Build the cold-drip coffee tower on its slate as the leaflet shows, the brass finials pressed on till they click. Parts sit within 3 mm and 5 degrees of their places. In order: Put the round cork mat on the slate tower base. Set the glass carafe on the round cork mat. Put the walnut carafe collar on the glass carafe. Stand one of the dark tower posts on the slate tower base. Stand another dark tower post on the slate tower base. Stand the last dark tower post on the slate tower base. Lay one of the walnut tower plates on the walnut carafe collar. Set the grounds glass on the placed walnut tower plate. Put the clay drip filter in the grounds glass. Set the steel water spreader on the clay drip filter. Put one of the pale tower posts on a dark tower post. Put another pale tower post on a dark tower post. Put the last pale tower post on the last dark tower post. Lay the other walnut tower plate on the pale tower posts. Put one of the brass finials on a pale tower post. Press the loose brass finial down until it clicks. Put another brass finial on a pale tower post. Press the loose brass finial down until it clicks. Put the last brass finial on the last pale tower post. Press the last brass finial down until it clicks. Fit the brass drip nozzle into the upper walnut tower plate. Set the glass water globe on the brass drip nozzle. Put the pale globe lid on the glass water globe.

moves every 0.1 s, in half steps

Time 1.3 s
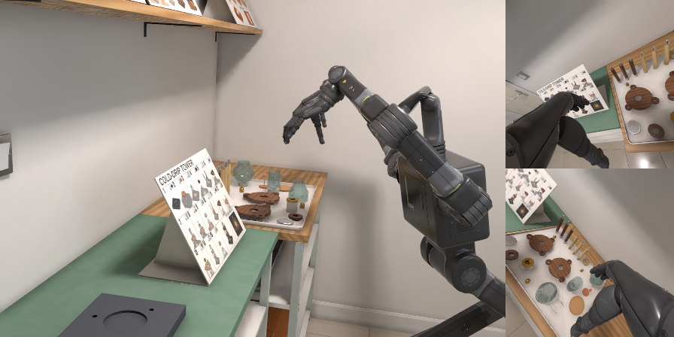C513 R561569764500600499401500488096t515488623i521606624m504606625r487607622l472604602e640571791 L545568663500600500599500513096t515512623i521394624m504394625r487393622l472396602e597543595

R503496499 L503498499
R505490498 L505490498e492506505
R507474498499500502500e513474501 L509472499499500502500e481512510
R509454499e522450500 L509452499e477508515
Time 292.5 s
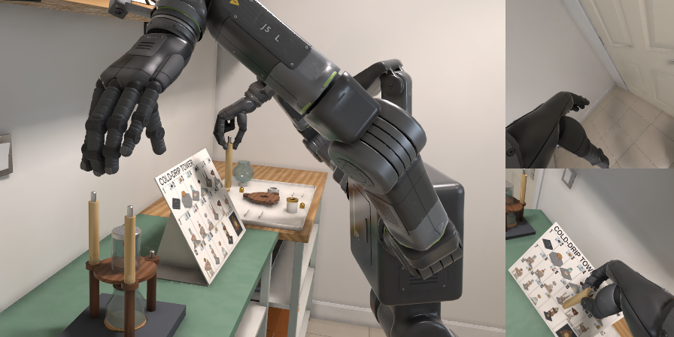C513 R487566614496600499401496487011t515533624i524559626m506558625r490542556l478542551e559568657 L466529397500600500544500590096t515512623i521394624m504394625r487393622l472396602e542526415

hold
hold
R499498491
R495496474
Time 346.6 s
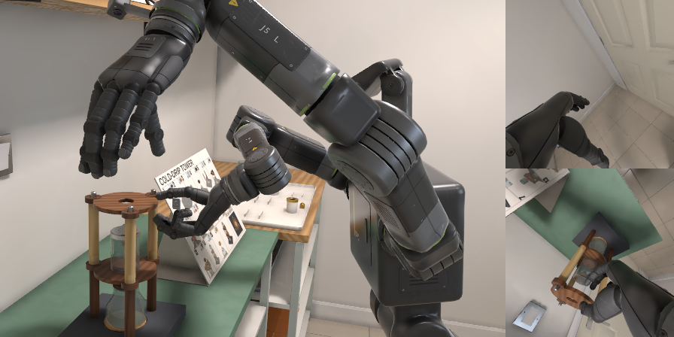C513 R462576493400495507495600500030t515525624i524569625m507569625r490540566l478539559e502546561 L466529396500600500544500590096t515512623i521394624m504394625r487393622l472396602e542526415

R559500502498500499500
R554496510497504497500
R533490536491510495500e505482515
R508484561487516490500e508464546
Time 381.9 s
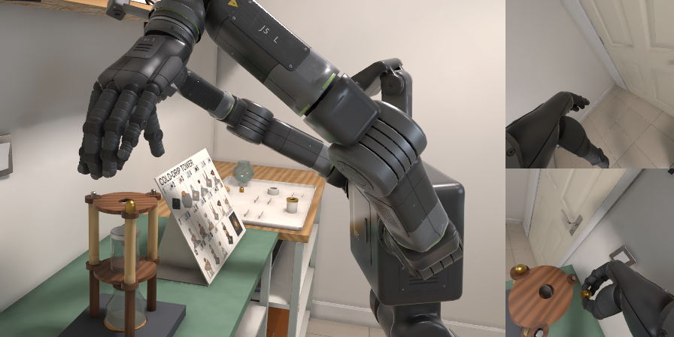C513 R431560506497600499409497458008t513533624i525557625m506555625r490543556l478541551e502543572 L466529396500600500544500590096t515512623i521394624m504394625r487393622l472396602e542526414

R464518439499484502500t505519494i497488496e518504393
R478524468499492504500
R490520492
R499512504
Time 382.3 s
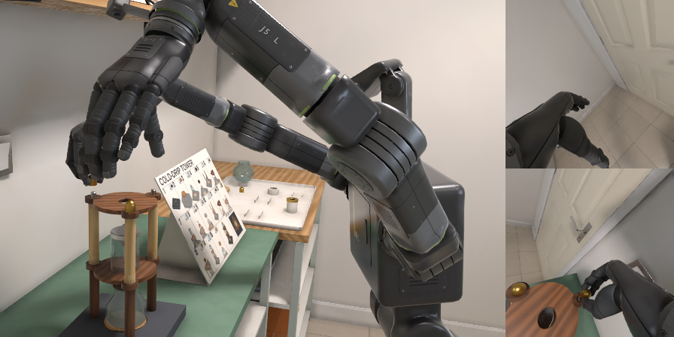C513 R425564497497600499413497451008t514533624i525557626m506555625r490543556l478541551e503545558 L466529396500600500544500590096t515512623i521394624m504394625r487393622l472396602e542526415

R500506504
hold
R504498500i496487494m500493497
hold
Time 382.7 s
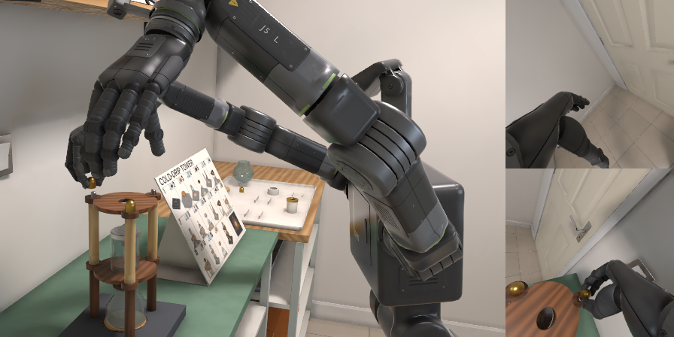C513 R425565497497600498413496451008t514533624i525557626m506555625r490543556l478541551e503545559 L466529396500600500544500590096t515512623i521394624m504394625r487393622l472396602e542526415

hold
hold
hold
R503498503500498500500
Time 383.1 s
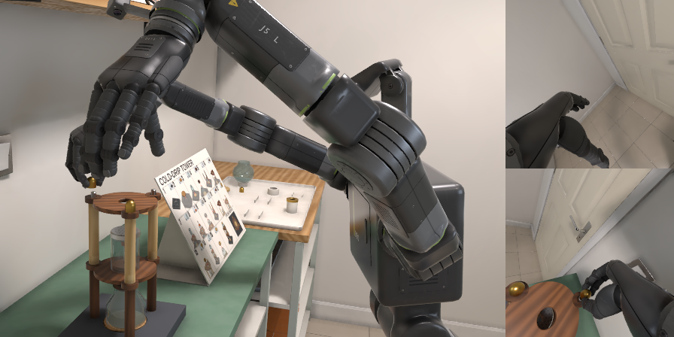C513 R425565497497600498413496451009t514533624i524558625m506555625r490543556l478541551e503545559 L466529396500600500544500590096t515512623i521394624m504394625r487393622l472396602e542526415

hold
hold
hold
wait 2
R507500505
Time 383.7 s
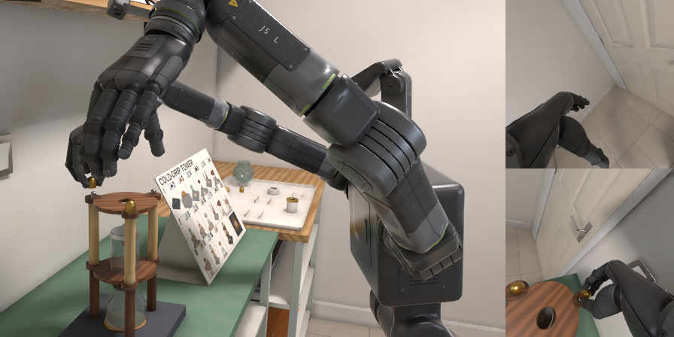C513 R425565497497600498413496450009t514533624i524558625m506555625r490543556l478541551e503545559 L466529396500600500544500590096t515512623i521394624m504394625r487393622l472396602e542526415

R509502505
R510502508
R508504507
R505506504
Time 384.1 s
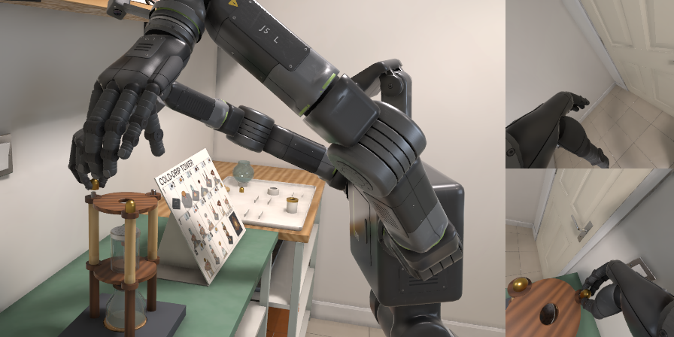C513 R426567498497600498413496450009t514533624i524558625m506555625r490543556l478541551e502546563 L466529396500600500544500590096t515512623i521394624m504394625r487393622l472396602e542526415

R503506503
R503506503
R503506503
R503506503
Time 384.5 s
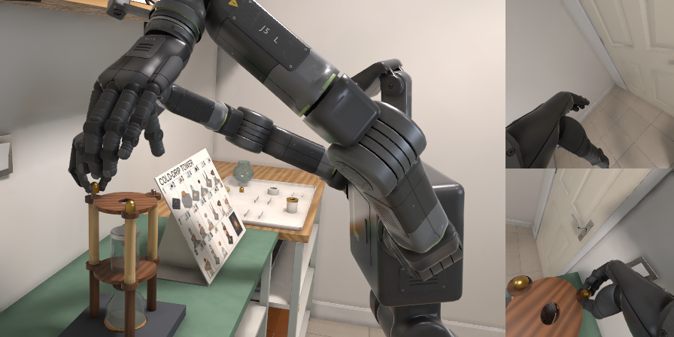C513 R426568498497600498413496450009t514533624i524558625m506555625r490543556l478541551e501546564 L466529396500600500544500590096t515512623i521394624m504394625r487393622l472396602e542526415

R504508501
R504508501
R503504503
R503500503
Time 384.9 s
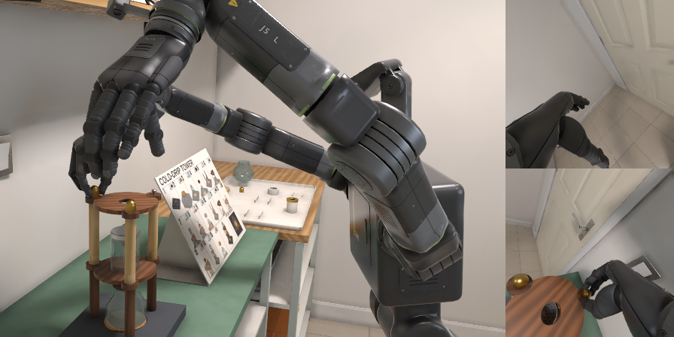C513 R426570498497600498413496450009t514533624i524558625m506555625r490543556l478541551e501547565 L466529396500600500544500590096t515512623i521394624m504394625r487393622l472396602e542526415

hold
hold
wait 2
R505498504
R506500507i497486494m500494497
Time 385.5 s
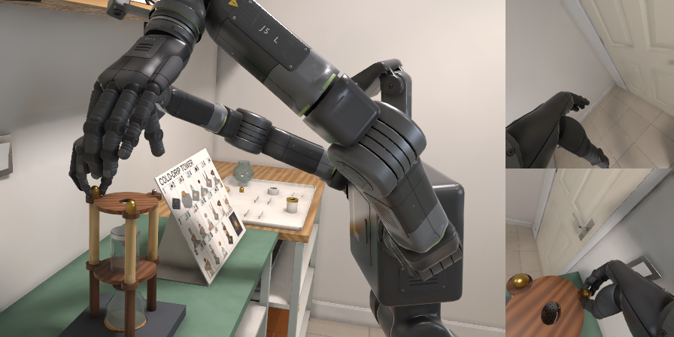C513 R427570498497600498413496450009t514533624i524558625m506555625r490543556l478541551e501547565 L466529396500600500544500590096t515512623i521394624m504394625r487393622l472396602e542526414

hold
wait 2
R504498501
hold
Rt502511497i498492497m500497499
